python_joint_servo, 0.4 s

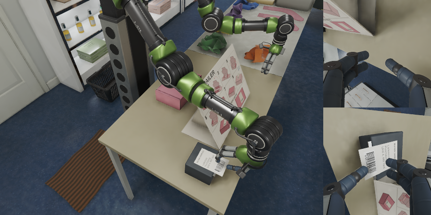R joints 13 40 51 1 -85 165, 609 -365 881, -57 -2 -82, -82 -2 57, 32, tips 0 -25 146, 12 24 147, -12 24 147. L joints 14 21 78 -2 -98 -106, 579 262 864, -3 -62 -79, 3 79 -62, 30, tips 0 24 146, 12 -23 147, -12 -23 147. Torso joints 664. Base. Camera 663 -795 1597, -41 55 -73, 83 55 -5
right.servo_j([0.235, 0.695, 0.882, 0.021, -1.488, 2.883])
right.gripper.move(0.032)
right.move_thumb(0.000, -0.025, 0.146)
right.move_index(0.012, 0.024, 0.147)
right.move_middle(-0.012, 0.024, 0.147)
left.servo_j([0.242, 0.370, 1.353, -0.031, -1.714, -1.856])
left.gripper.move(0.030)
left.move_thumb(0.000, 0.024, 0.146)
left.move_index(0.012, -0.023, 0.147)
left.move_middle(-0.012, -0.023, 0.147)
torso.move(0.664)
base.move(0.000, 0.000, 0.000)

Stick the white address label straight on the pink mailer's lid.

right.servo_j([0.232, 0.703, 0.851, 0.022, -1.465, 2.886])
right.move_index(0.012, 0.023, 0.147)
left.gripper.move(0.029)
left.move_index(0.012, -0.023, 0.146)
left.move_middle(-0.012, -0.023, 0.146)
